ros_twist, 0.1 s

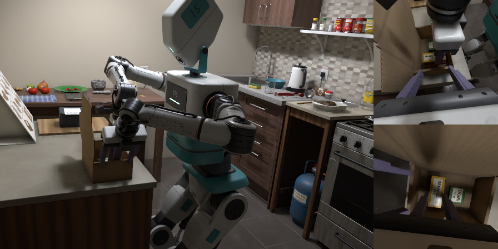R 417 108 889, 14 -1 -99, 1 -100 1, 43. L 428 189 933, 1 -59 -81, -100 -2 1, 84. Base. Camera 697 1237 1385, -43 -86 -28, -90 42 9

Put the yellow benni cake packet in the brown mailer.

right_twist: {linear: {x: 0.000, y: 0.000, z: 0.000}, angular: {x: 0.00, y: 0.00, z: 0.00}}
right_gripper: {position: 0.041}
left_twist: {linear: {x: 0.000, y: 0.000, z: 0.000}, angular: {x: 0.00, y: 0.00, z: 0.00}}
left_gripper: {position: 0.084}
cmd_vel: {linear: {x: 0.000, y: 0.000}, angular: {z: 0.00}}
